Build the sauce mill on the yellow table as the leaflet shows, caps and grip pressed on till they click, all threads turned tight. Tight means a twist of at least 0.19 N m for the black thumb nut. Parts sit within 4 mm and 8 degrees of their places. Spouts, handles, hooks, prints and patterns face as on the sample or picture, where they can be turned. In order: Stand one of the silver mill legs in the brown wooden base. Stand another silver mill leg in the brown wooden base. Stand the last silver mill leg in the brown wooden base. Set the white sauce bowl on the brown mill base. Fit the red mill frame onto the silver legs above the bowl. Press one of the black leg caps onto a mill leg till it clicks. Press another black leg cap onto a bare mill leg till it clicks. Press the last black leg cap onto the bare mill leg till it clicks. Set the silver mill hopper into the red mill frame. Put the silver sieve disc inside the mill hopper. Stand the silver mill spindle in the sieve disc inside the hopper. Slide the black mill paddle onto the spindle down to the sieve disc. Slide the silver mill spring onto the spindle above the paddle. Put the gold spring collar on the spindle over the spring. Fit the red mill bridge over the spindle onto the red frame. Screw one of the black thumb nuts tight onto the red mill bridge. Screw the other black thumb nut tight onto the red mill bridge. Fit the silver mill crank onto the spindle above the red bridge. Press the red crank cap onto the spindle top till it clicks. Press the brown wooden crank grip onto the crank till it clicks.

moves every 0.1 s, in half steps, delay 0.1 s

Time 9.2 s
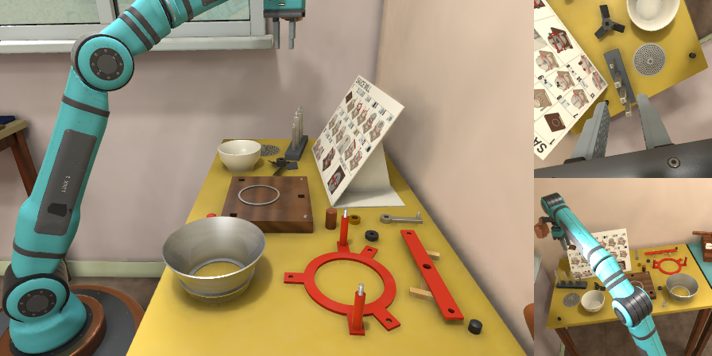C526 R514533528500600500404500528031

R548628548500486500500
R524652526
R509660510
R500660502
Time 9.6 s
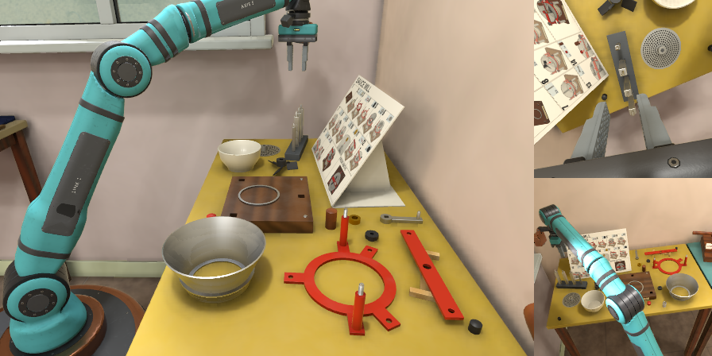C526 R519557533499600499403499524031

R498640500
R496612499
R496572499
R496536499
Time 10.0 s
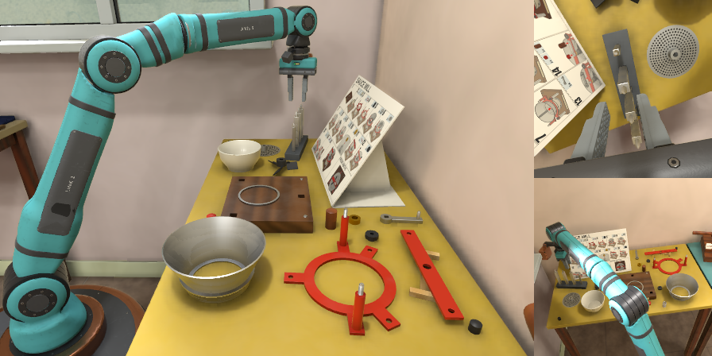C526 R519574533499600500403499524031

hold
hold
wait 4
R496494499
hold
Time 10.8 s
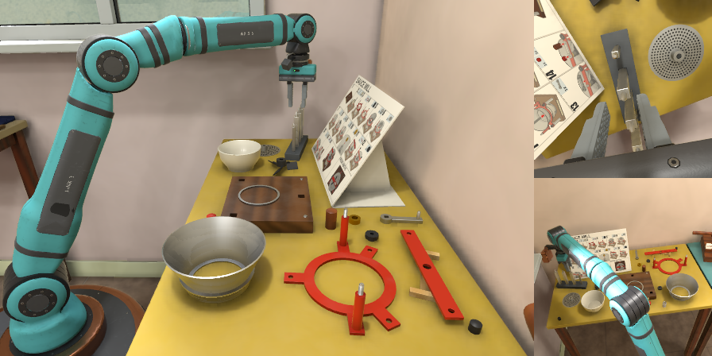C526 R519576533499600500403500524031

hold
hold
hold
R496520501
R499548502
